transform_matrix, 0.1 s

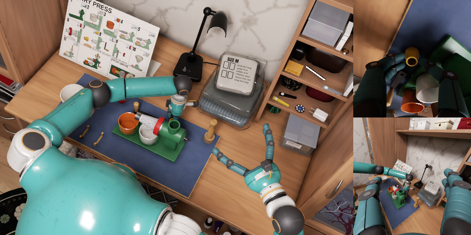R 311 -285 515, 66 75 -7, 74 -64 20, 126, tips 0 -75 146, 12 74 147, -12 74 147. L 555 5 57, -4 6 -100, -87 -49 0, 30, tips 0 25 145, 12 -23 147, -12 -23 147. Base. Camera -273 -296 1442, 51 18 -84, 44 -89 8
right matrix: -0.107 0.742 0.662 0.311 0.184 -0.639 0.747 -0.285 0.977 0.202 -0.068 0.515; gripper: 0.126; thumb: 0.000 -0.075 0.146; index: 0.012 0.074 0.147; middle: -0.012 0.074 0.147
left matrix: 0.493 -0.869 -0.036 0.555 -0.867 -0.494 0.063 0.005 -0.072 0.000 -0.997 0.057; gripper: 0.030; thumb: 0.000 0.025 0.145; index: 0.012 -0.023 0.147; middle: -0.012 -0.023 0.147
base: 0.000 0.000 0.000

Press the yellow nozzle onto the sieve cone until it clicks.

right matrix: -0.107 0.742 0.661 0.311 0.184 -0.639 0.747 -0.285 0.977 0.202 -0.068 0.515
left matrix: 0.493 -0.869 -0.036 0.554 -0.867 -0.494 0.061 0.005 -0.071 0.001 -0.997 0.053; gripper: 0.021; thumb: 0.000 0.020 0.145; index: 0.012 -0.018 0.147; middle: -0.012 -0.017 0.147
